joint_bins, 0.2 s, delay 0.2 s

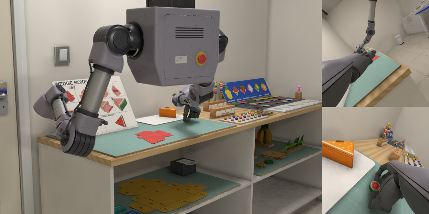R joints 36 24 42 -10 -47 71, 621 -603 812, 28 5 -96, 35 -94 5, 14, tips 16 27 108, 23 66 109, 5 44 67, -11 40 59, -27 38 54. L joints -3 22 122 79 -94 -60, 354 164 877, 0 -34 -94, -1 94 -34, 29, tips 56 -104 74, 30 -143 97, 5 -153 102, -20 -145 98, -44 -122 85. Torso joints 453. Base. Camera -1188 952 1297, 79 -59 -17, -60 -80 0

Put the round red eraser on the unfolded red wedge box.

112 132 157 147 122 108 0 127 129 128 128 128 128 128 129 127 128 128 128 128 129 127 128 128 128 128 128 128 78 128 128 128 128 128 128 128 128 128 128 128 128 128 128 128 128 128 128 128
